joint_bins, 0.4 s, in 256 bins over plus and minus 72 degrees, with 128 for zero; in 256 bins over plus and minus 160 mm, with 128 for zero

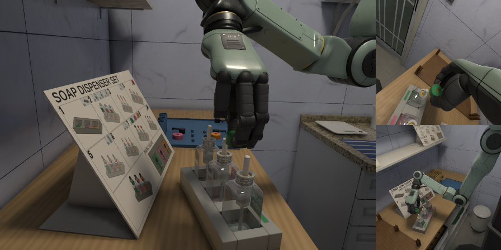R joints -34 13 104 39 -109 -70, 375 349 210, 0 -1 -100, -50 86 -1, 32, tips 20 31 149, 31 82 150, 8 82 150, -13 52 67. Torso joints 795. Base. Camera 295 766 341, 36 -89 -28, -92 -39 4

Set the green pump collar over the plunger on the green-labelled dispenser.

127 128 127 128 129 127 39 127 125 129 128 129 128 128 128 128 128 128 128 128 128 128 128
